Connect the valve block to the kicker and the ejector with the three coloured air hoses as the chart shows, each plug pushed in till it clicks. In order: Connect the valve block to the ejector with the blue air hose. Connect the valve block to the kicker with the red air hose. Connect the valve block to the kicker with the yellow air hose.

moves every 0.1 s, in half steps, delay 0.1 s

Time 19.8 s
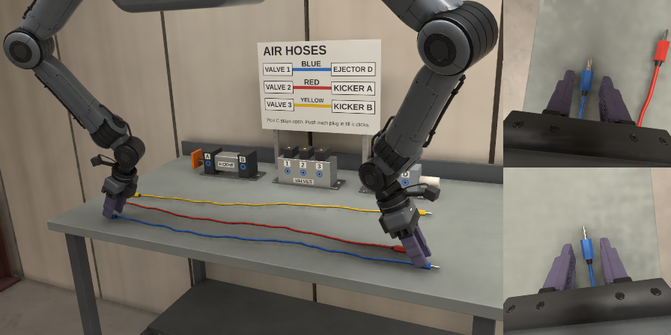C516 R584634500540589480456499410036e578513459 L387635597459589520544500590036e359511576

R500512500 L500512500
hold
hold
R500504500 L500504500499500499500
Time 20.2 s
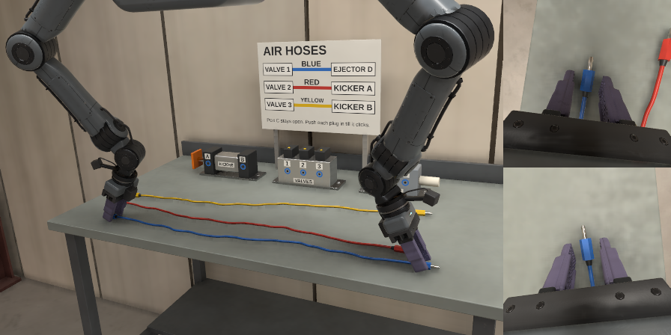C516 R584636500540589480456500410035e578514460 L387636597459589520544500590036e360512576

R500500500499500501464 L500502500499500499464
L500500500
hold
R500500500
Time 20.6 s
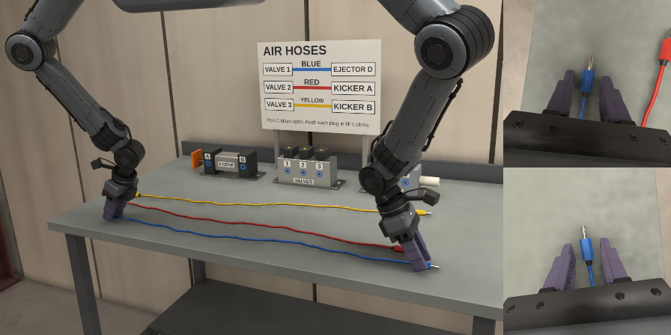C516 R584636500540589480456499410036e578514460 L387636597460589520544500590036e360512576

hold
hold
hold
hold
R500496500 L500498500
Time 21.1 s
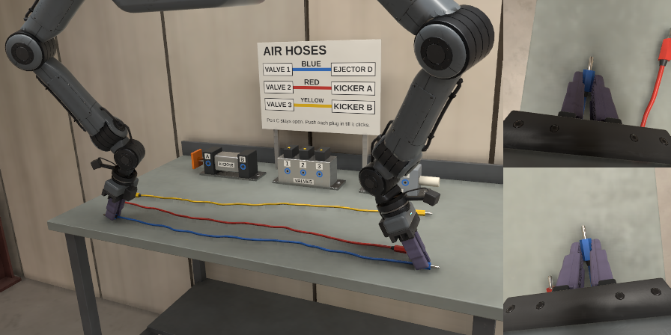C516 R584636500540589480456499410014e578514460 L387636597460590519544500590015e360512576

R497484503 L501484499
R493466504 L507466496
R484442506 L515442492
R477426510 L523426487
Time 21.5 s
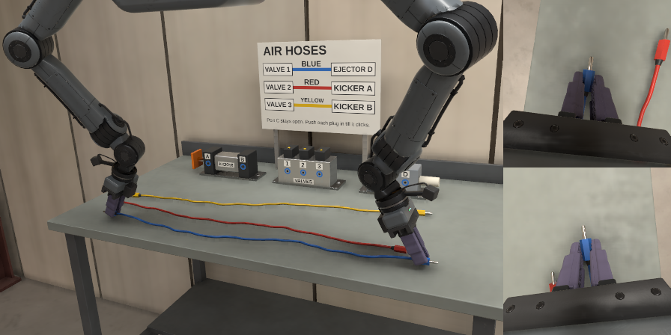C516 R583632500540589480456499410014e579512458 L388632597460590520544500590015e358509576

R478438511 L523436490
R484460509 L517460493
R493480504 L509482495
R499494501 L501494499
